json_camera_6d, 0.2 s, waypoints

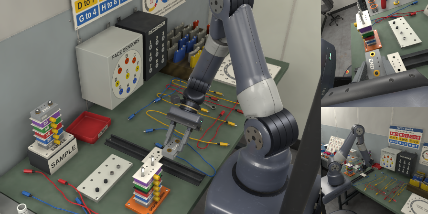R 44 126 1248, -38 92 -7, -85 -32 41, 43. Base. Camera 943, 1 -81 -59
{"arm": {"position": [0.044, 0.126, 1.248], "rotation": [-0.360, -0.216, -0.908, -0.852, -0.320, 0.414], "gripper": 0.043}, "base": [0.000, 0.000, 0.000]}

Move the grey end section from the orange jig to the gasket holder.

{"arm": {"position": [0.043, 0.140, 1.259], "rotation": [-0.358, -0.215, -0.908, -0.853, -0.321, 0.412], "gripper": 0.033}, "base": [0.000, 0.000, 0.000]}
